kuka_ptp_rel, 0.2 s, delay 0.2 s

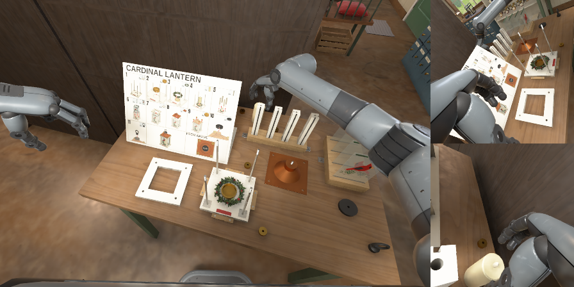R joints 58 39 -55 64 71 -48 -3, 744 -170 964, -1 0 -100, 83 55 -1, 65, tips 17 6 124, 27 87 125, 6 88 124, -13 41 67. L joints -7 58 37 135 103 -99 -23, 385 331 1168, 0 -1 -100, -50 86 -1, 64, tips 17 -6 124, 27 -87 125, 6 -87 125, -13 -40 67. Torso joints 750. Base. Head 1 53. Camera 125 1 1496, 60 1 -80, 2 -100 0

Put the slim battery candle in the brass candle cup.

R: PTP_REL {A1 -0.56, A2 -1.43, A3 -0.30, A4 -2.08, A5 -0.12, A6 1.36, A7 -1.09}
R: GRIP(52.2)
R: SET_thumb({thumb_x 0.0, thumb_y 2.0, thumb_z 0.0})
R: SET_index({index_x 0.7, index_y -3.4, index_z 0.0})
R: SET_middle({middle_x 0.0, middle_y -3.3, middle_z 0.0})
L: PTP_REL {A1 -0.03, A2 -0.03, A3 0.03, A4 -0.03, A5 0.01, A6 -0.02, A7 -0.05}
